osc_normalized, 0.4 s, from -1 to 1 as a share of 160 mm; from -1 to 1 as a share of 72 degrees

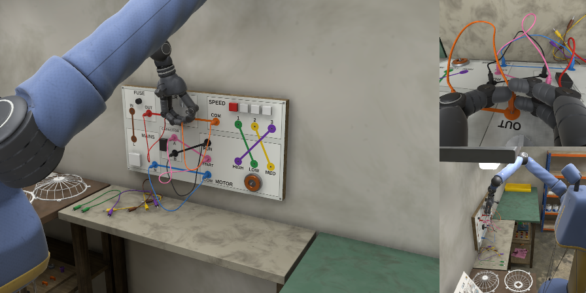R 827 -77 1152, 22 -17 -96, 6 99 -16, 0, tips 0 -13 157, 15 3 159, -15 13 161. Base. Camera -398 -933 1526, 83 48 -29, 50 -87 -1

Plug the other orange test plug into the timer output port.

[0.049, 0.005, 0.027, 0.000, 0.000, 0.000, 1.00, 0.000, 0.000, 0.000, 0.000, 0.000, 0.000, 0.000, 0.000, 0.000, 0.000, 0.000, 0.000]
